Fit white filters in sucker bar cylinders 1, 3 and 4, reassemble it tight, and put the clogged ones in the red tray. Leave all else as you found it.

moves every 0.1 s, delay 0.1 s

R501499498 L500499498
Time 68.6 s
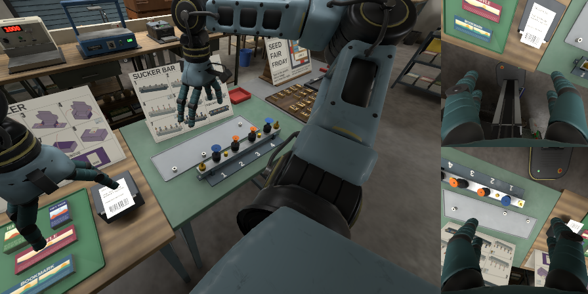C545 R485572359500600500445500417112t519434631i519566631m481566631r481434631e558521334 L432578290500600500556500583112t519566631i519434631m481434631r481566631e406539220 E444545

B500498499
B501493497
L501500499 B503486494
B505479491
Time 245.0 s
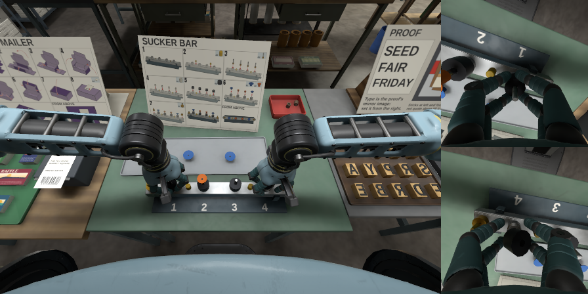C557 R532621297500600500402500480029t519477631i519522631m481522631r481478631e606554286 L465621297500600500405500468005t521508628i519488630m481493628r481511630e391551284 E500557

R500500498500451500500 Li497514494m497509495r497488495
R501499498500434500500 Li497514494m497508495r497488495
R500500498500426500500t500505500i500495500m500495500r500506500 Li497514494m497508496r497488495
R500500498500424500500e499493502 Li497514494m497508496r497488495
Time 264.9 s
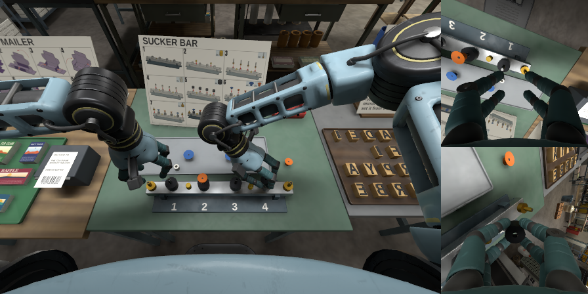C557 R530614299561576477570435469012t519486631i519515631m481516631r481486631e563536305 L457599297500600500405500468032t518524631i519476631m481475631r481524631e384542276 E500557

Rt500507497m500488495r500511495
Rt500505498m500490496
R499498499
R498497499499498501500t500503499i500493497
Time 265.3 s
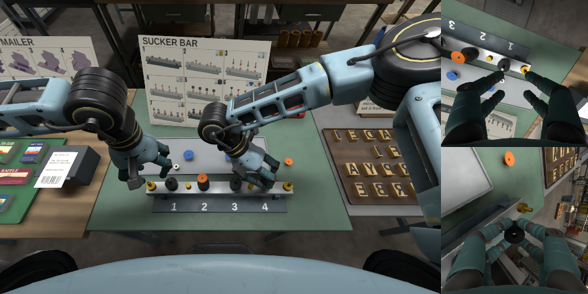C557 R529614299561576477570435469006t519490629i519511630m481513630r481488630e563536305 L457599297500600500405500468032t518524631i519476631m481475631r481524631e384542276 E500557

R499494499491487506500
R501491499483474513500t499504499i500492497
R503489498476463519500m500492497r500510496
R504489498474456522500t499505498i500491496m500490496r500512495
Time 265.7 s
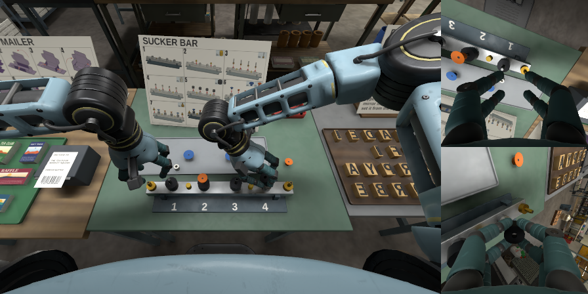C557 R529612299557580478581442497005t519490630i519511629m481513629r481488630e567536305 L457599297500600500405500468032t518524631i519476631m481475631r481524631e384542276 E500557

R505489497474450524500t499506497i500489495m500489495r500513494
R505490497475446525500
R506491497476442526500
R506492497478439527500e540502486
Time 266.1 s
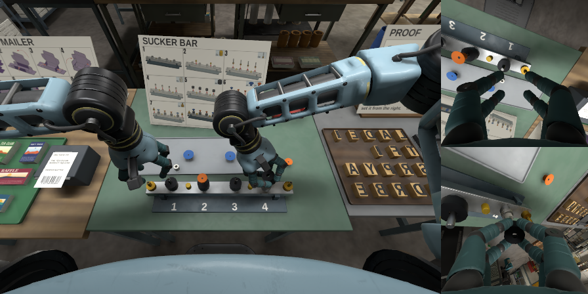C557 R530609298544589484575474561005t519490629i519511629m481512629r481488630e579537302 L457599297500600500405500468032t518524631i519476631m481475631r481524631e384542276 E500557

R506493497481436526500
R506493497484434525500
R506494498488434524500
R507496500490434522500
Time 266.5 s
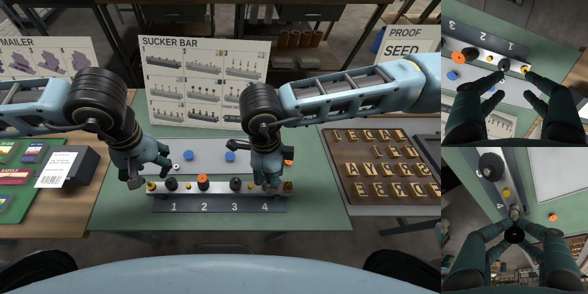C557 R531607298527596491524503597005t519490629i519511629m481512629r481488630e589538298 L457599297500600500405500468032t518524631i519476631m481475631r481524631e384542276 E500557

R506498502494435519500e535506477
R505499504496437516500
R504499504499441513500
R503499504500446511500
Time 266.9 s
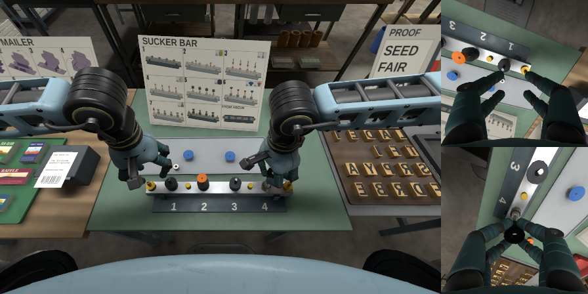C557 R533606299509600497450507586005t519490629i519511629m481512629r481488630e601540291 L457599297500600500405500468032t518524631i519476631m481475631r481524631e384542276 E500557

R503500504500455508500
R502500503500464505500
R502500502500473502500
R501499501501481501500
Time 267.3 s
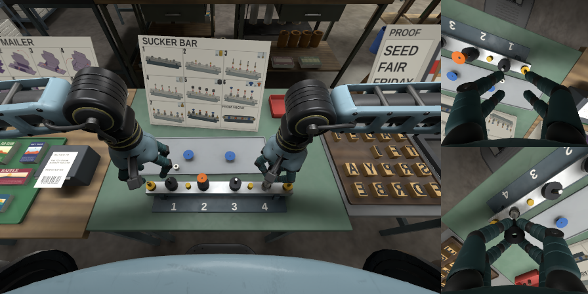C557 R533606301500600499412501547005t519490629i519511629m481512629r481488630e607543285 L457599297500600500405500468032t518524631i519476631m481475631r481524631e384542277 E500557

hold
hold
R500500499500499500500
hold
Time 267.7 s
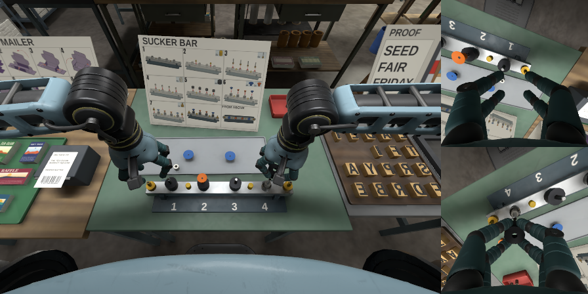C557 R533606301500600500408500539005t519490629i519511629m481512629r481488630e608543285 L457599297500600500405500468032t518524631i519476631m481475631r481524631e384542277 E500557

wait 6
R499499499
R499499499500499500500
hold
R500500499
hold
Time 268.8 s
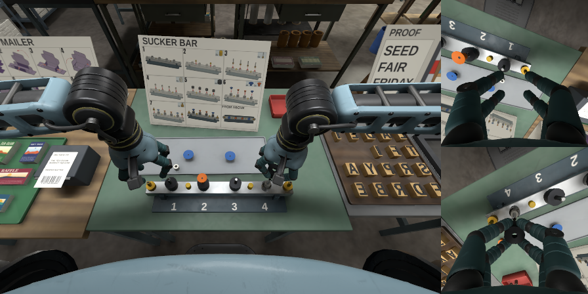C557 R533606301500600500408500538005t519490629i519511629m481512629r481488630e607543285 L457599297500600500405500468032t518524631i519476631m481475631r481524631e384542277 E500557

hold
R499500495500499500500
R497501491500498500500
R496502489500497500500
R495504489500496500500
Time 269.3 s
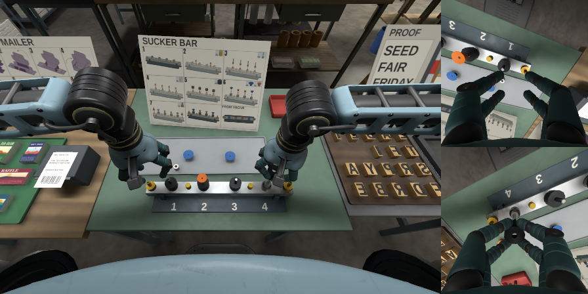C557 R533607300500600500407500537005t519490629i519511629m481512629r481488630e607543285 L457599297500600500405500468032t518524631i519476631m481475631r481524631e384542276 E500557

R497506492
R498508495
R500510498e500501501
R500511499
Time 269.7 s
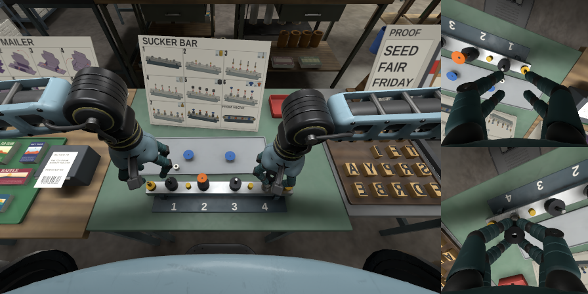C557 R532608298500600500406500534005t519490629i519511629m481512629r481488630e606544286 L457599297500600500405500468032t518524631i519476631m481475631r481524631e384542277 E500557

R500511499
R500509499
R500508499
R501507499
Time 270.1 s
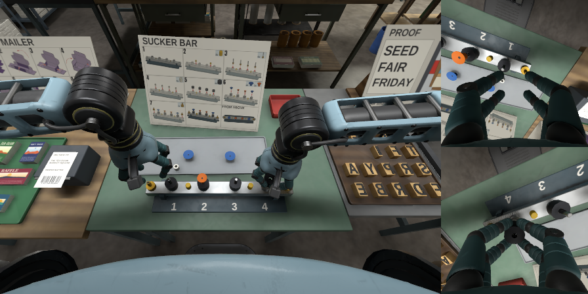C557 R531612297500600500406500534005t519490629i519511629m481512629r481488630e606545287 L457599297500600500405500468032t518524631i519476631m481475631r481524631e384542277 E500557

R501505499
R500503499
hold
R500501499
